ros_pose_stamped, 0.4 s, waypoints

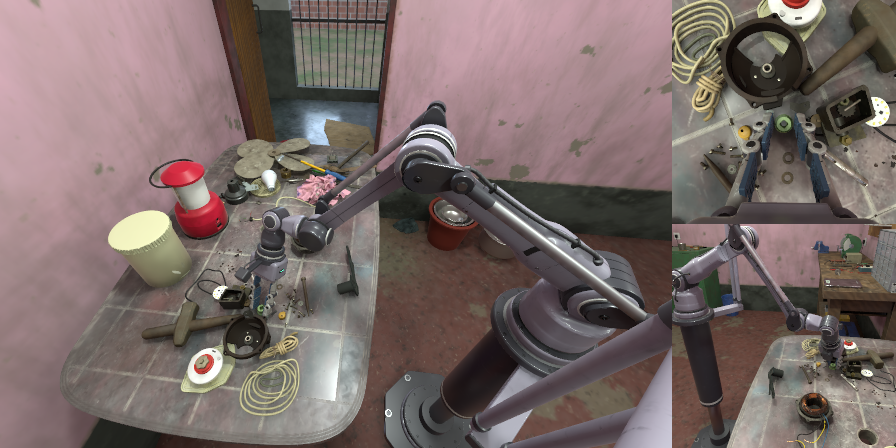R 451 365 747, -17 43 -88, 93 37 0, 28. Camera 64 430 1388, 55 -43 -71, -62 -79 0
pose: {position: {x: 0.4508, y: 0.3651, z: 0.7475}, orientation: {x: -0.546, y: -0.803, z: -0.135, w: 0.200}}
gripper: {position: 0.0281}

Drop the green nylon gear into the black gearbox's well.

pose: {position: {x: 0.4506, y: 0.3652, z: 0.7477}, orientation: {x: -0.547, y: -0.803, z: -0.134, w: 0.197}}
gripper: {position: 0.0101}
